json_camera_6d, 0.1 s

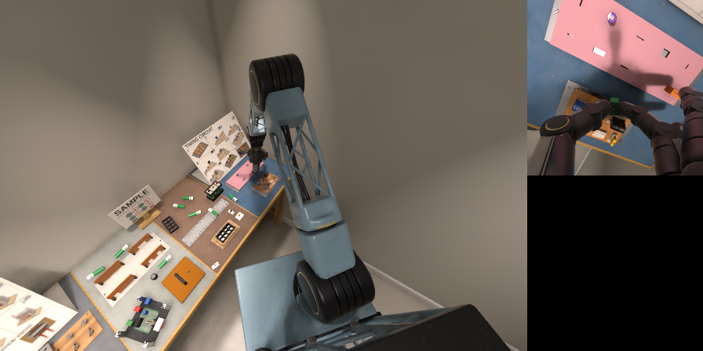R -40 -36 1130, -1 63 78, 16 -77 62, 7, tips 0 -18 175, 30 100 175, 0 13 177, -30 102 174. Base. Camera 924, 0 -64 -77
{"arm": {"position": [-0.040, -0.036, 1.130], "rotation": [-0.987, -0.129, 0.098, 0.162, -0.768, 0.619], "gripper": 0.007, "thumb": [0.000, -0.018, 0.175], "index": [0.030, 0.100, 0.175], "middle": [0.000, 0.013, 0.177], "ring": [-0.030, 0.102, 0.174]}, "base": [0.000, 0.000, 0.000]}

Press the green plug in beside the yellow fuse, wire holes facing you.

{"arm": {"position": [-0.021, -0.029, 1.125], "rotation": [-0.840, -0.415, 0.348, 0.542, -0.658, 0.523], "gripper": 0.000, "thumb": [0.000, -0.005, 0.170], "index": [0.030, 0.100, 0.175], "middle": [0.000, -0.008, 0.168], "ring": [-0.030, 0.108, 0.170]}, "base": [0.000, 0.000, 0.000]}
